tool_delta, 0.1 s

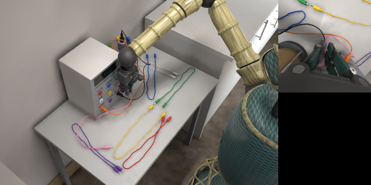R -45 1146 988, -4 100 3, -61 0 -79, 12. Base. Camera 1283, 1 76 65, 100 -2 0

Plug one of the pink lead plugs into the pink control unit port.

R495500501500499500488 B500500500
